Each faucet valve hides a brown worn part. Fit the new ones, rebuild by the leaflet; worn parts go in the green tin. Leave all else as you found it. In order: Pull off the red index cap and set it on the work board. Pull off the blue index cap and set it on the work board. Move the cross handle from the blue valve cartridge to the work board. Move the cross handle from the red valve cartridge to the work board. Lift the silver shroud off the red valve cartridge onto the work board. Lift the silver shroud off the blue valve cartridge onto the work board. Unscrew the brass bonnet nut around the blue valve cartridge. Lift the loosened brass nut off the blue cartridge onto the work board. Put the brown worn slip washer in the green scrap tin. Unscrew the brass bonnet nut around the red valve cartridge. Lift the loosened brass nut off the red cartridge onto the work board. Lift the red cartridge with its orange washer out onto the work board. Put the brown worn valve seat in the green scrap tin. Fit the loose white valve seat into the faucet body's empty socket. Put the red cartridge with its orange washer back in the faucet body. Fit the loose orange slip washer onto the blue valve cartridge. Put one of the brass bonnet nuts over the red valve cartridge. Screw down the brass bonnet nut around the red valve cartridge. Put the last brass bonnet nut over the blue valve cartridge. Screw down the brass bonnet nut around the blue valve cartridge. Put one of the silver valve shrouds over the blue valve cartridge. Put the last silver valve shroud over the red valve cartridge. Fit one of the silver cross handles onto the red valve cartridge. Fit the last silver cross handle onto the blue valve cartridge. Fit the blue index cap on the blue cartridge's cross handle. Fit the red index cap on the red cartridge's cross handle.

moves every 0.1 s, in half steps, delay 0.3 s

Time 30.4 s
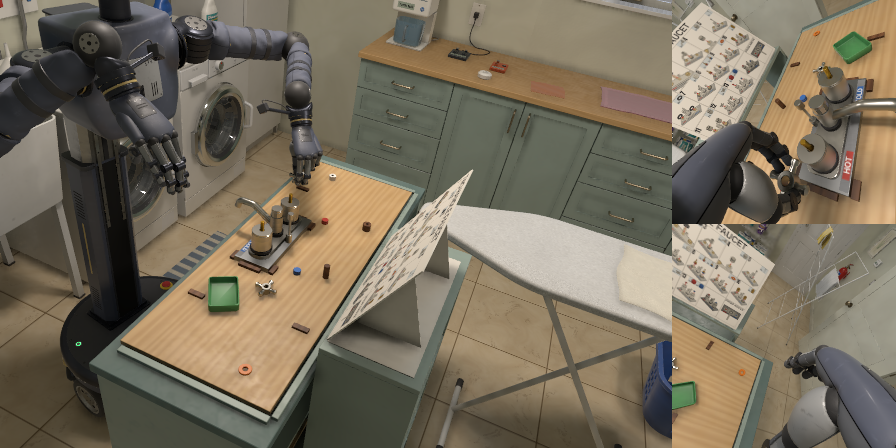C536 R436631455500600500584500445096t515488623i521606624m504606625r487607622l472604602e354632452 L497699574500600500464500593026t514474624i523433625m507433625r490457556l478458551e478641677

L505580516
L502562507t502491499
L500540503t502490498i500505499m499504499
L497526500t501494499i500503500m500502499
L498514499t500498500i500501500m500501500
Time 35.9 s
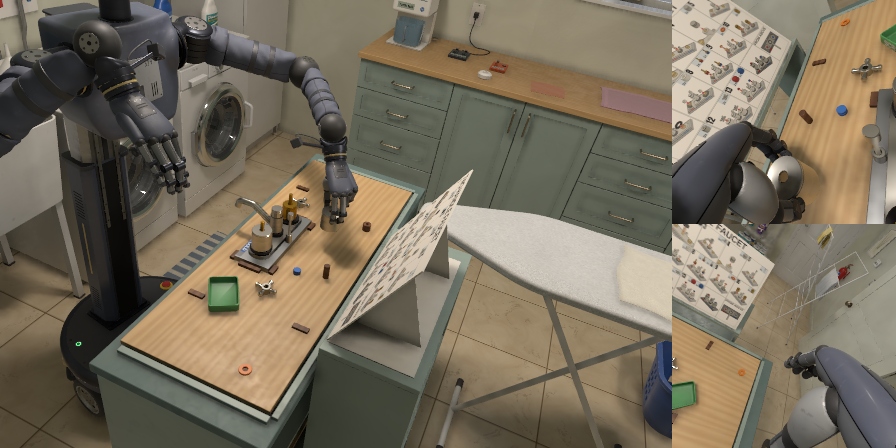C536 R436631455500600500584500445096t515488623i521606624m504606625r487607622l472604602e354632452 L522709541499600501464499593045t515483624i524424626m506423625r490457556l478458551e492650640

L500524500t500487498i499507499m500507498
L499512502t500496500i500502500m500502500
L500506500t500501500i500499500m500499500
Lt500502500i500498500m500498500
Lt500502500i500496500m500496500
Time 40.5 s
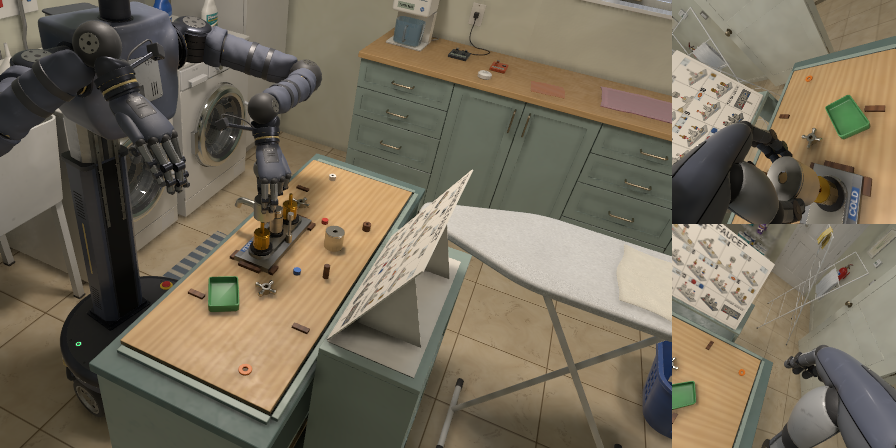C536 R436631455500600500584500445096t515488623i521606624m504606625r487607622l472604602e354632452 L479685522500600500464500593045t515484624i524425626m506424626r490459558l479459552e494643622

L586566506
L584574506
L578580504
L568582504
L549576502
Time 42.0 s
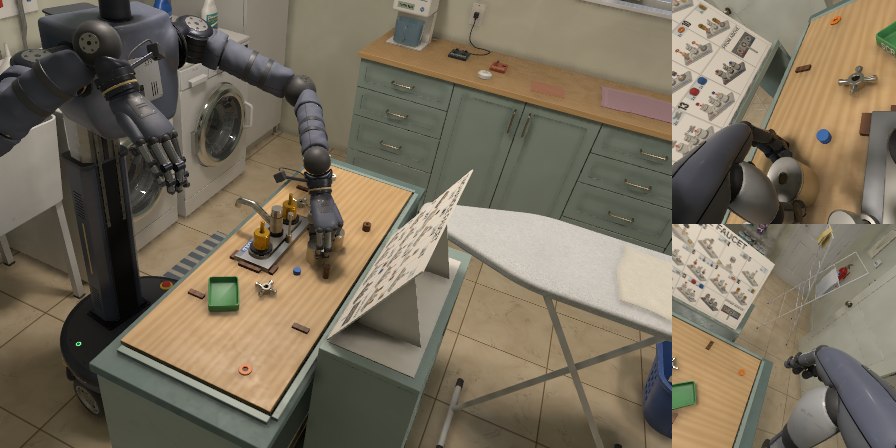C536 R436631455500600500584500445096t515488623i521606624m504606625r487607622l472604602e354632452 L513719524500600500464500593050t515488624i524423626m506422626r490458556l478458551e491656624

Lt500501500r500501508l501502505
L499494502r500501506l500501503
L500472500l501502503
L500450500500502500500t500495500i500503500m500505500r500500503l500501504
L497450500500516500500i500504500r500500502
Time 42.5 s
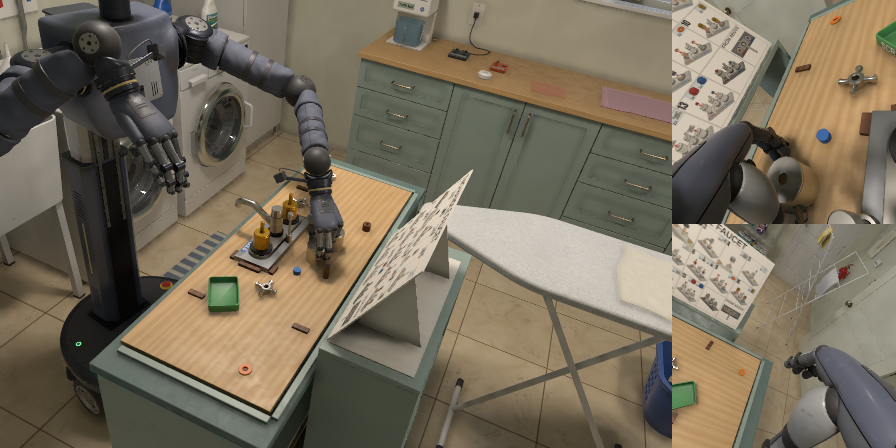C536 R436631455500600500584500445096t515488623i521606624m504606625r487607622l472604602e354632452 L512719524500600500464500593061t515491625i524416626m507415626r490460564l479460556e491656624

L493462499500530500500
L487468500500536500500t500497500
L484470501500538500500t500491499i499504499m500504499r500500498l501499498
L478470498500538500500t500499500i500502500m500502500r500500499l501500500
L474470498500538500500t500502500i500500499m500500499r500499500
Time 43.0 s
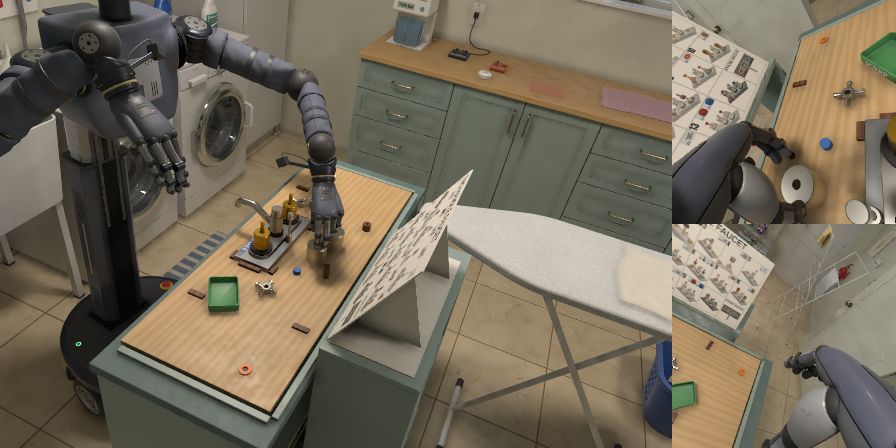C536 R436631455500600500584500445096t515488623i521606624m504606625r487607622l472604602e354632452 L511708524500600500481500598052t515486625i524420626m507420626r490460566l478461560e492652625

L468470498500538500500i500499500m500498500r500500501l500500501
L466472499500538500500i500499500e503488490
L463474499502538501500
L463474499502538501500
L461476498499538502500
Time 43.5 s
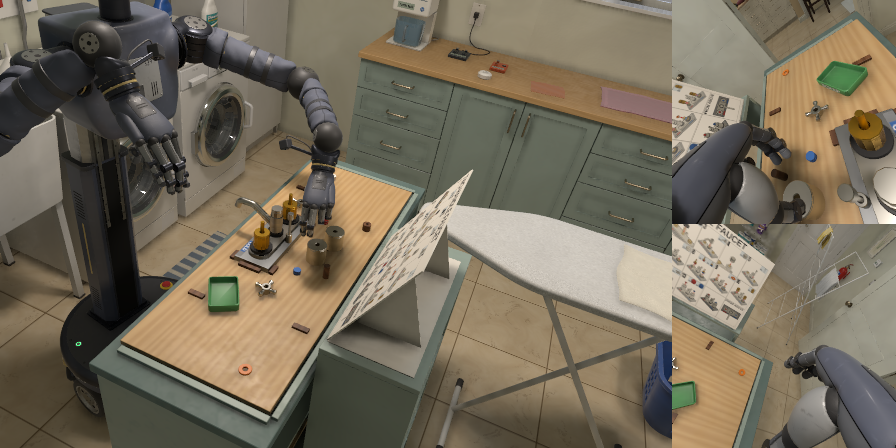C536 R436631455500600500584500445096t515488623i521606624m504606625r487607622l472604602e354632452 L505701523501600500513500599050t515485624i524421625m507421625r490460566l479461559e492650624

L460478497499538502500
L458482498502538501500
L458484498502536501500
L461486498500536500500
L461488498500538500500
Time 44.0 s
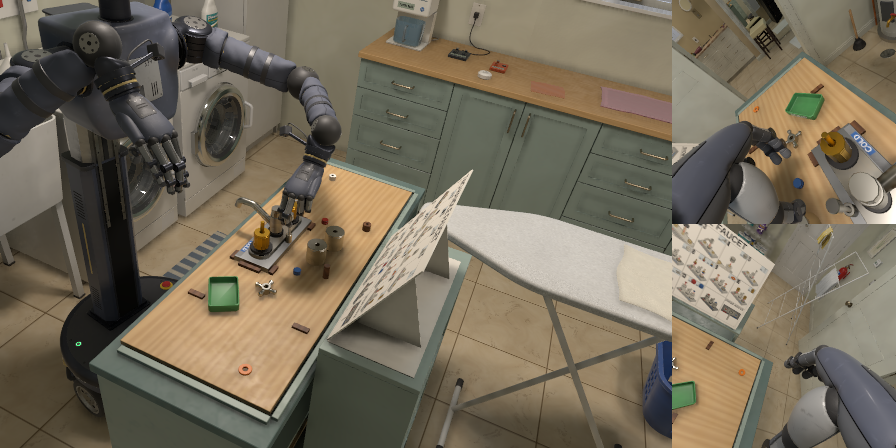C536 R436631455500600500584500445096t515488623i521606624m504606625r487607622l472604602e354632452 L493694523500600500550500587050t515486624i524421625m507420625r490460566l479461559e492649619

L463492499500538500500
L464496497500538500500e496492472
L468500498500536500500
L473502499502536501500
L476508499502538501500
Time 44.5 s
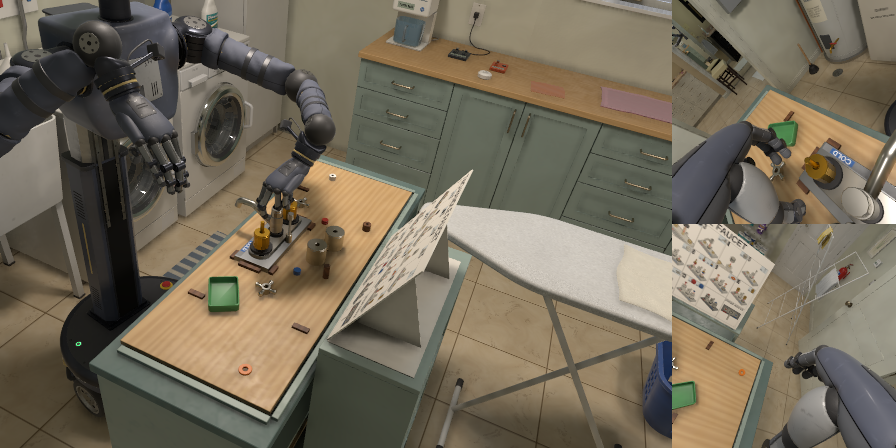C536 R436631455500600500584500445096t515488623i521606624m504606625r487607622l472604602e354632452 L483692522500600499576500565050t515486624i524421625m507420625r490460566l479461559e491648613

L481514498500538500500
L487520500500538500500
L492520501500534500500
L494512501500522500500
hold
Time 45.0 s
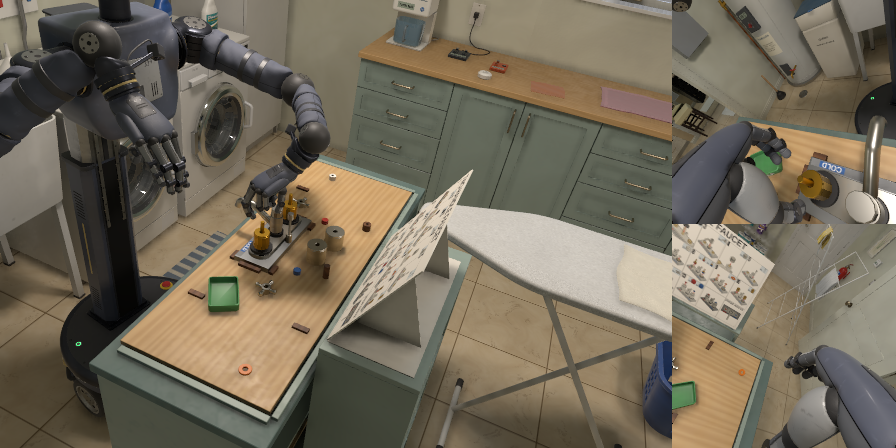C536 R436631455500600500584500445096t515488623i521606624m504606625r487607622l472604602e354632452 L478694522500600500592500538050t515486624i524421625m507420625r490460566l479461559e490649606

L500500500
hold
L500504500
L500526500
L500550500
L502562501
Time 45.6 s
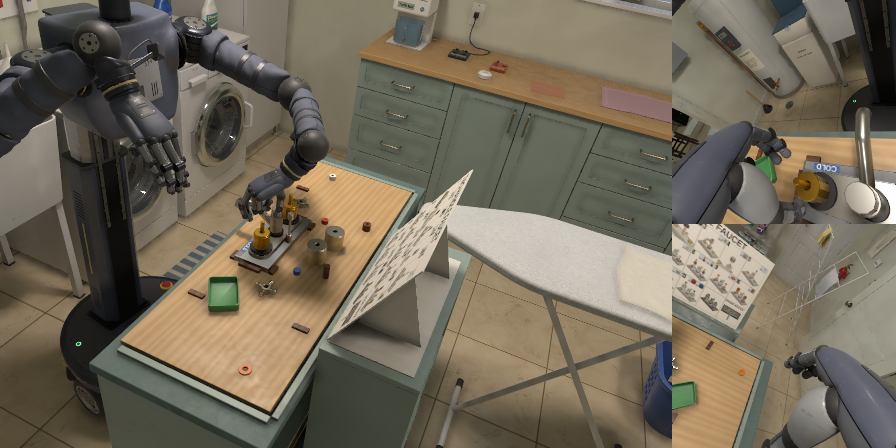C536 R436631455500600500584500445096t515488623i521606624m504606625r487607622l472604602e354632452 L477696522500600500597500526050t515486624i524421625m507420625r490460566l479461559e488650601

L502560501e492520497
L500546500
L500528500t500495500i500504500m500504500
L499514502t500488500i500512500m500512500
L499506502t500488500i500512500m500512500
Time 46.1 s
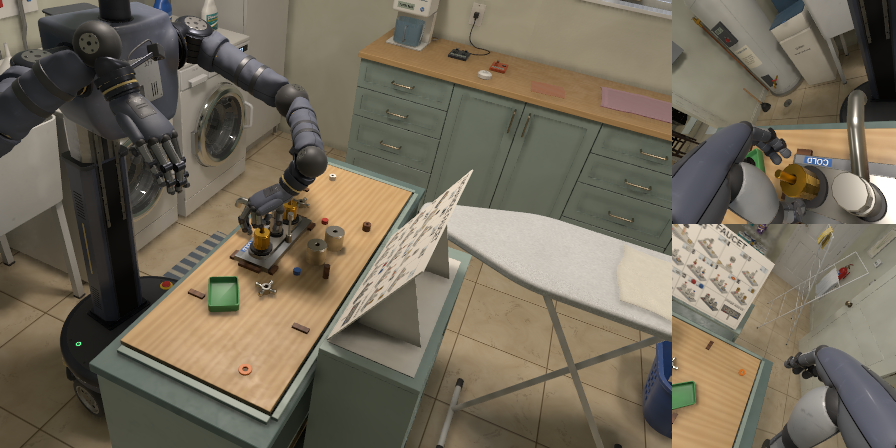C536 R436631455500600500584500445096t515488623i521606624m504606625r487607622l472604602e354632452 L477709522500600500597500526050t515486624i524421625m507420625r490460566l479461559e486655600

Lt500497500i500502500m500502500
Lt501483496i499506498m499506497r500500498l500500499
Lt503466488i498514496m499514494r500500497l500500497
Lt505458482i498520494m499520492r500500497l501500497
L500500500500498500500r500500497
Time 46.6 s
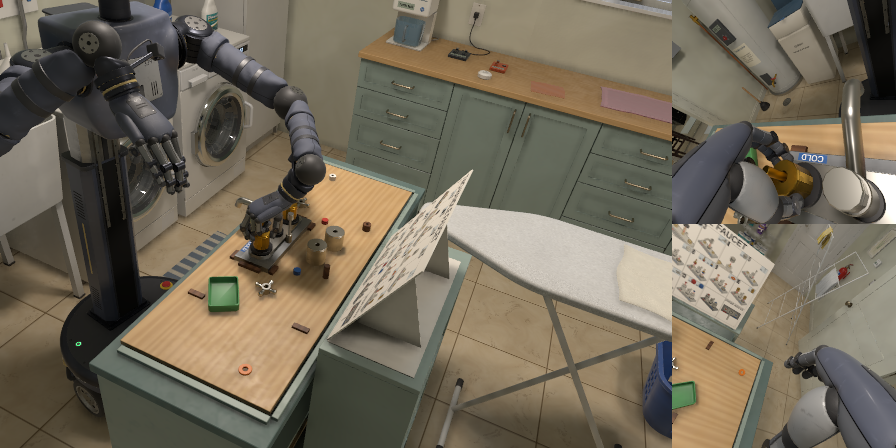C536 R436631455500600500584500445096t515488623i521606624m504606625r487607622l472604602e354632452 L477712522500600500597500526035t515478625i524429625m506428625r490460566l479461559e485656600

L498500499500490500500t505458481i497523493m500523491r500500497l501499498
L497500500501482498500r500500497l501500498
L497500500500478500500t504459482i496522493m499522491r500500497l500500498
L500500500500478500500t505461483i497519494m498521492r500500497l500500498
L500500500500478500500t507464486i497517495m499519493l500500498
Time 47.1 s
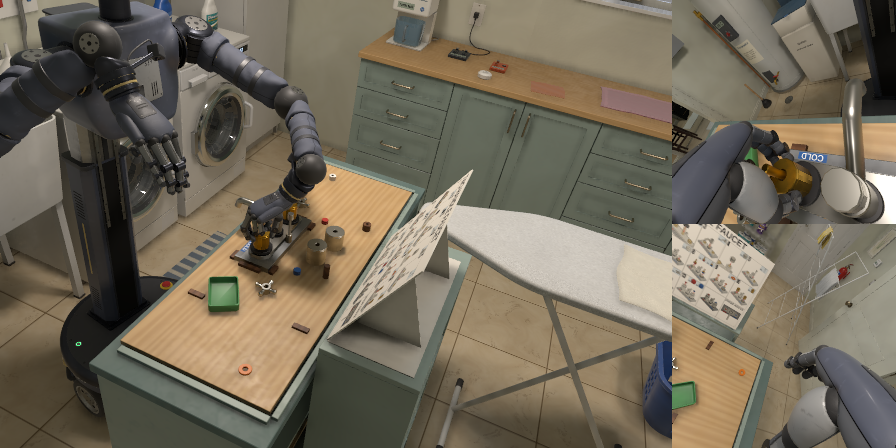C536 R436631455500600500584500445096t515488623i521606624m504606625r487607622l472604602e354632452 L477712522500600500595500532032t514476624i525430625m507429625r490460561l479460555e486657602

L500500497500480500500t508468488i497515495m500517494r500499498l500499498
L500500497500486500500t509470490i497514496m500516495
Lt510472491i497513497m500515495r500499498l500499499
Lt511472491r499499499l500499499
Lt512473492i496512497
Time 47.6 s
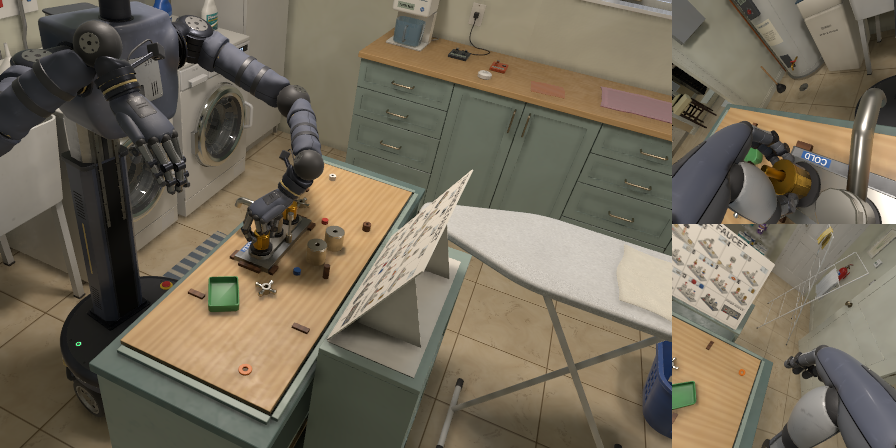C536 R436631455500600500584500445096t515488623i521606624m504606625r487607622l472604602e354632452 L477712522500600501588500548031t510476624i525431625m506429625r490459558l479460552e487658607

Lt512474492m499514496r500498499l500499499
L500500500500496500500t512473492
Lt512471490i497514496m499515495
L501500498500494500500t513469489m500516494
L501500498500494500500t513468488i497515495
L501500498500494500500t513467488i496516495m500517494
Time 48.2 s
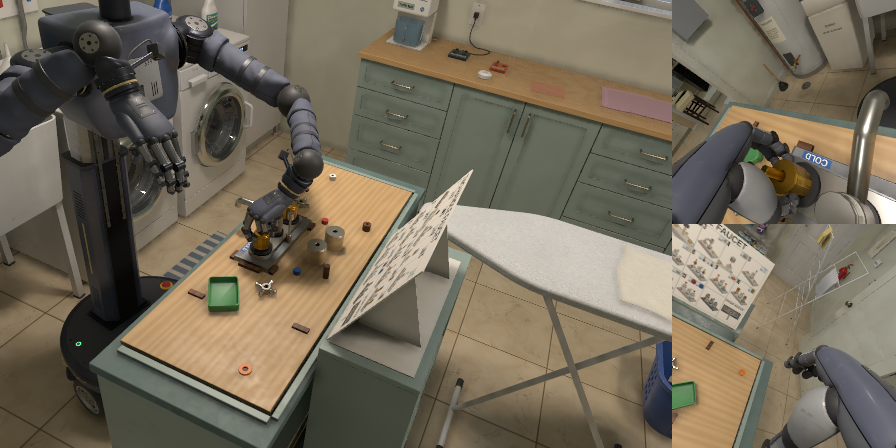C536 R436631455500600500584500445096t515488623i521606624m504606625r487607622l472604602e354632452 L477712522500600500587500549032t511476624i525431625m506429625r490457556l478458551e487658607

L500500497500492500500
Lt514466487i496517495
L501500498498494499500
hold
L501500498500496500500t515467488
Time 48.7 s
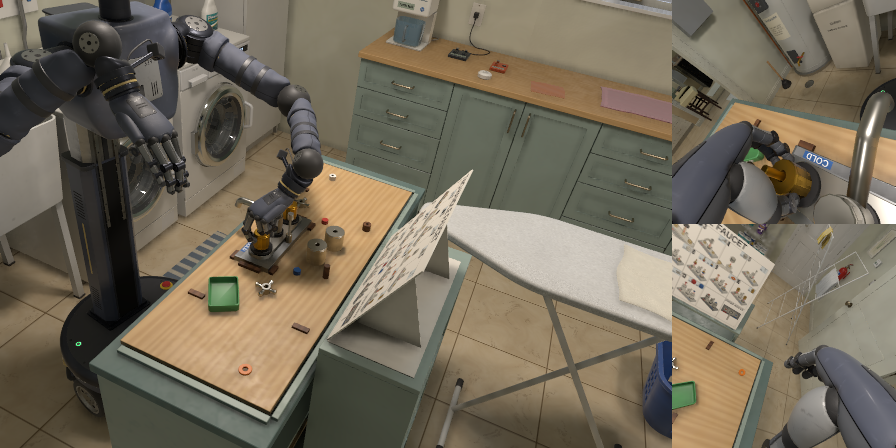C536 R436631455500600500584500445096t515488623i521606624m504606625r487607622l472604602e354632452 L477712522500600501586500552032t511476624i525431625m507429625r490457556l478458551e487658608

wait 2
L501500498500496500500
hold
L501500498500494500500
hold
Lt514467488i496516495m499516494
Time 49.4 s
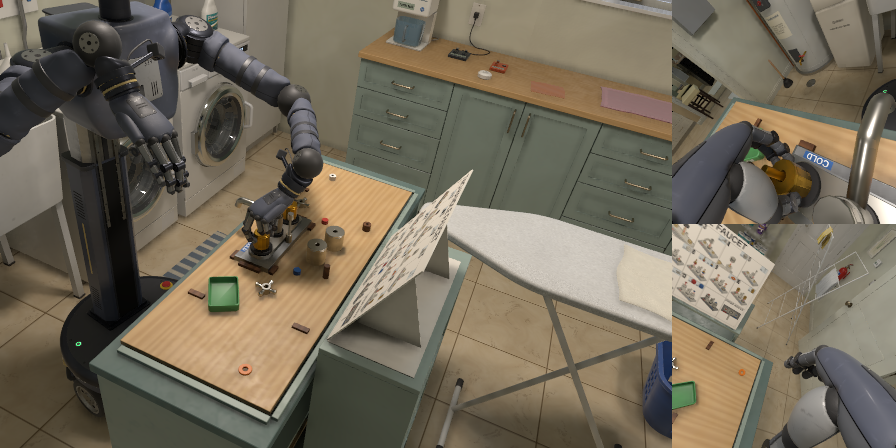C536 R436631455500600500584500445096t515488623i521606624m504606625r487607622l472604602e354632452 L477712522500600500585500553032t513477624i525431625m507429625r490457556l478458551e487658609

hold
hold
L501500498500494500500
hold
Lt514466487i496517495m499517494
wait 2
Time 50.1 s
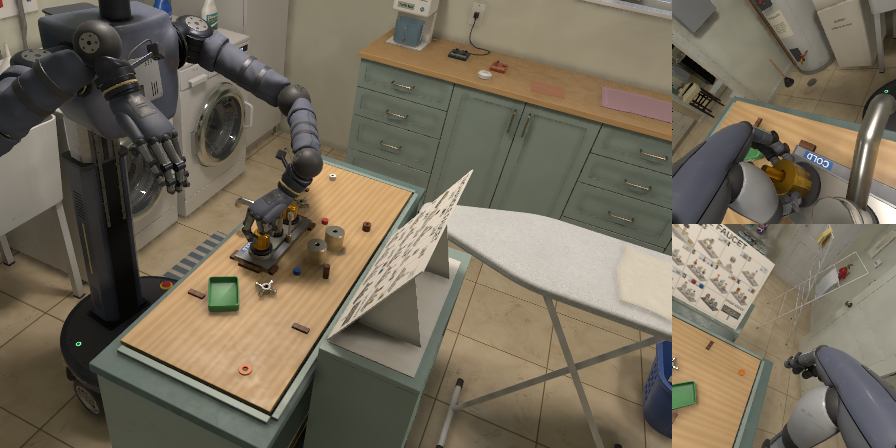C536 R436631455500600500584500445096t515488623i521606624m504606625r487607622l472604602e354632452 L477712522500600500584500554032t514477624i525431625m506429625r490457556l478458551e487658609

hold
L500500497500494500500
hold
L501500498498494499500
hold
L501500498500494500500
L501500498500492500500
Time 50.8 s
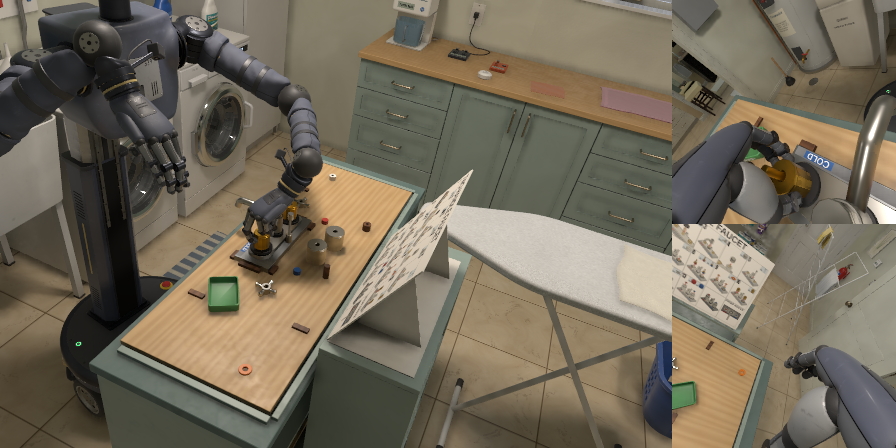C536 R436631455500600500584500445096t515488623i521606624m504606625r487607622l472604602e354632452 L477712522500600500584500555032t514477624i525431625m505429625r490457556l478458551e488658610

hold
Lt515467487i495517495m500516494
hold
hold
Lt500471489m500517494
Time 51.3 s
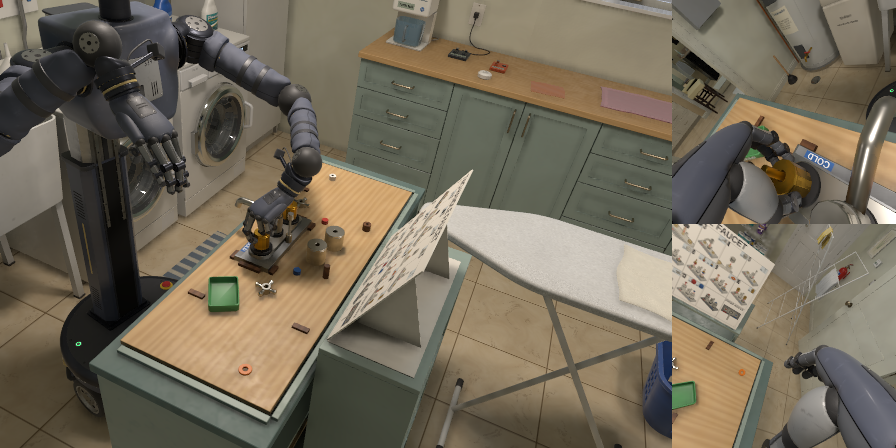C536 R436631455500600500584500445096t515488623i521606624m504606625r487607622l472604602e354632452 L477712522500600500583500556032t514477624i525431625m505429625r490457556l478458551e488659610

L509496495t495488496i499511496m501512495
L515490497t496510505i500501500m500501499
L518484499t499521508i501494501m500495501
L517478501t499521507i501493501m499493501
L513478500i500496500e507482501
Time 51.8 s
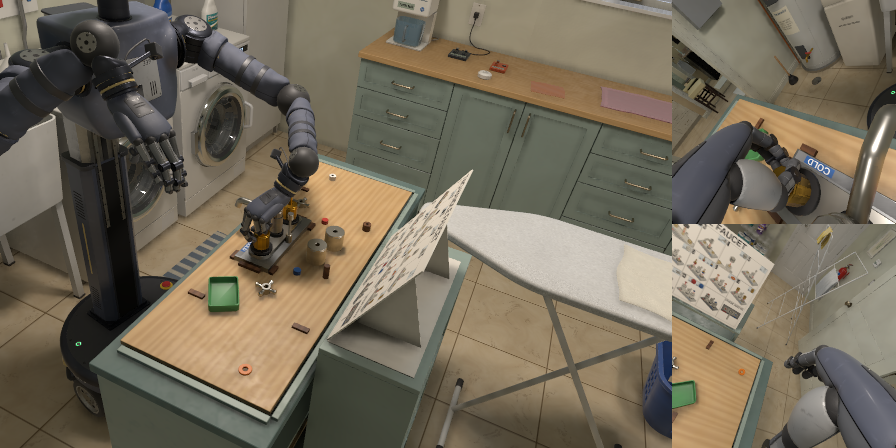C536 R435631455500600500584500445096t515488623i521606624m504606625r487607622l472604602e354632452 L475712522500600500582500557000t533448614i522438623m506435623r490457556l478458551e488659610

L507484501
L503484500t499505501i500498500m500497500
L499488502t493511503i501493501m501495501r500502503l500501501
L497494500t488512503i501494501m501496501r500502507l501502505
Lt487510502r500500505l500502504
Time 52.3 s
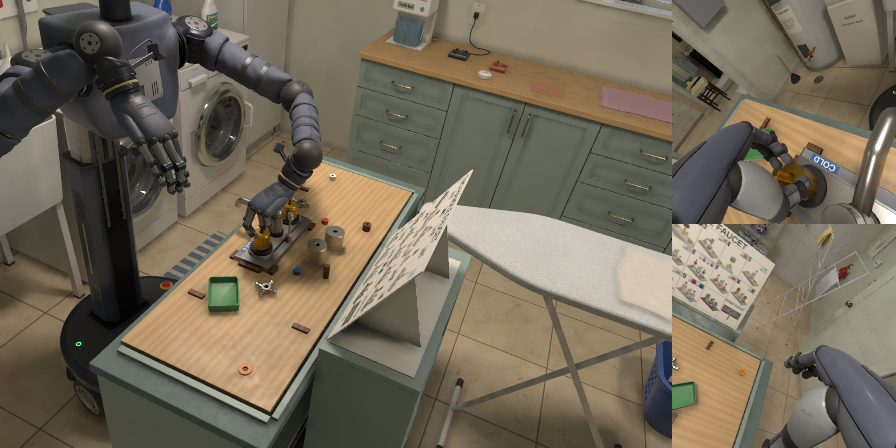C536 R436631455500600500584500445096t515488623i521606624m504606625r487607622l472604602e354632452 L477707522500600500581500558025t533469621i522430625m505428624r490457556l478458551e489656611

Lt490505501m501499500r500500503l501502504
Li500499500r500500502l500501504
Lt497501500
Lt498501500r499500502l500499503
Lr499500502l500500502
